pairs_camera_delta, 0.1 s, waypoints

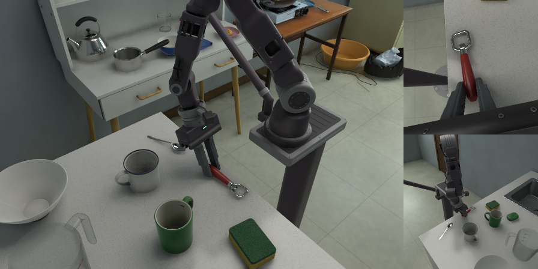R 26 93 895, 28 87 40, -70 47 -53, 22. Camera 669, -1 -76 -65

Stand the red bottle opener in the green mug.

position x=+0 y=-15 z=-13 rotation rx=+0.3 ry=+5.7 rz=+2.1 grip=-21
